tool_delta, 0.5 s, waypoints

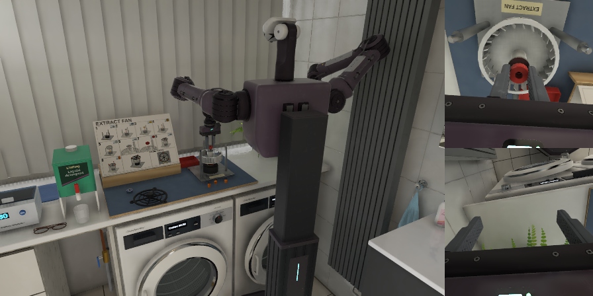R 473 424 1514, 0 100 0, -93 0 -37, 110. L -69 563 1565, 0 100 0, -90 0 -44, 25. Base. Camera 739, 0 34 94, 100 0 0

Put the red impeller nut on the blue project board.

R500500500500500500500 L531483486500500505475 B500500500
